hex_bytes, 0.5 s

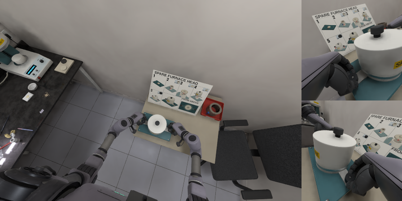R 151 922 114, -34 94 -3, -27 -7 96, 18, tips 13 31 123, 22 65 126, 5 63 125, -12 41 58, -27 38 54. L -59 922 182, 32 94 -12, -52 7 -85, 19, tips 16 -29 124, 22 -64 125, 5 -63 125, -11 -41 59, -27 -38 54. Base. Camera 1781, 0 93 36, 100 0 0

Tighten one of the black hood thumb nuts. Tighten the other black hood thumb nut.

8047F77FF6987B4BEEF7181F84D78D8007C97CD8007CC7CC7FE80A7EB7FC8107E58037F47F8699859BF3F7F8008008008008008008008008007FE7F67EC7FE7F67EB800800800
